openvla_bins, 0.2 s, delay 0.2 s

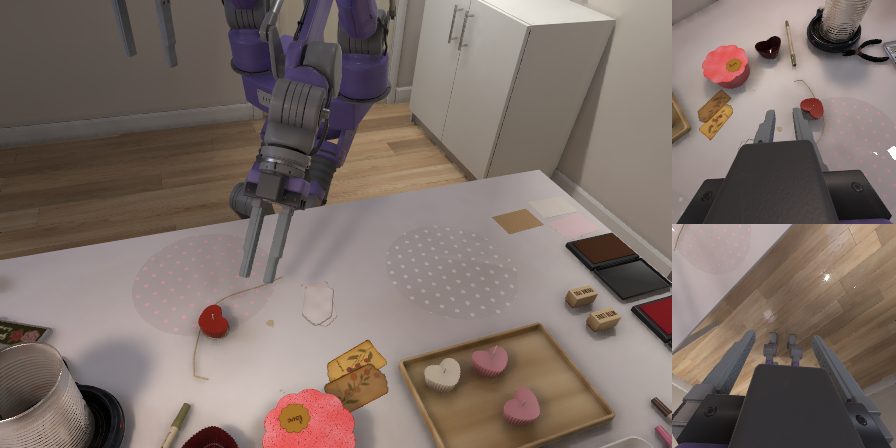R -318 -292 817, -5 77 64, -90 -31 32, 80. L -109 66 665, -23 97 -5, -96 -22 19, 24. Camera 583, 5 -77 -64

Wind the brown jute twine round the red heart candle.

128 128 128 128 128 128 255 137 108 129 143 131 124 77
